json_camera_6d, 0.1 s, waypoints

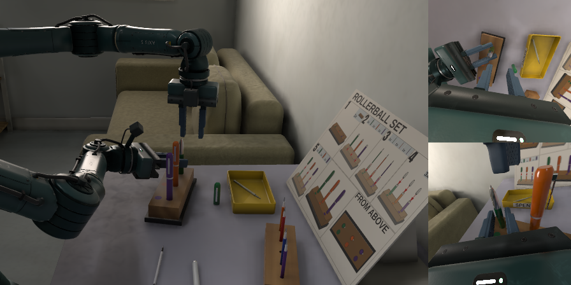R -84 45 1087, 87 5 48, 44 35 -83, 23. L -52 -25 1037, -5 92 39, 99 9 -8, 32. Base. Camera 548, 5 -92 -39
{"right": {"position": [-0.084, 0.045, 1.087], "rotation": [0.208, -0.936, -0.286, 0.439, 0.350, -0.828], "gripper": 0.023}, "left": {"position": [-0.052, -0.025, 1.037], "rotation": [0.111, -0.384, 0.916, 0.992, 0.090, -0.083], "gripper": 0.032}, "base": [0.000, 0.000, 0.000]}

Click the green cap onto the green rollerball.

{"right": {"position": [-0.085, 0.045, 1.086], "rotation": [0.211, -0.936, -0.280, 0.439, 0.347, -0.829], "gripper": 0.023}, "left": {"position": [-0.013, -0.007, 1.012], "rotation": [0.103, -0.387, 0.916, 0.993, 0.086, -0.075], "gripper": 0.032}, "base": [0.000, 0.000, 0.000]}
